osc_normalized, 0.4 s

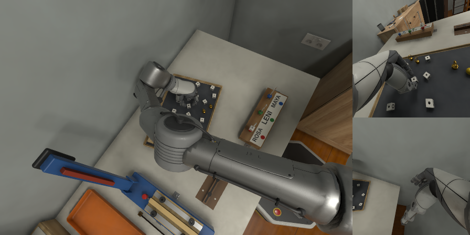R 623 -40 461, 0 0 -100, 100 0 0, 104, tips 9 -10 133, 25 112 135, 7 113 135, -11 113 131. L 616 260 32, -12 8 -99, 56 83 0, 10, tips 15 -32 134, 17 -69 136, 7 -47 80, -11 -44 71. Camera 331 442 778, 34 -12 -93, -63 -77 -13

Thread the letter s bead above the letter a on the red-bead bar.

[0.000, 0.000, 0.000, 0.000, 0.000, 0.000, -1.00, 0.000, 0.000, 0.000, 0.000, 0.000, 0.000, 0.000, 0.000, 0.000, 0.000, 0.000, 0.000, 0.001, 0.001, -0.037, -0.001, 0.002, -0.008, 1.00, 0.004, -0.019, 0.000, 0.007, 0.041, 0.001, 0.000, 0.000, 0.000, 0.000, 0.000, 0.000]
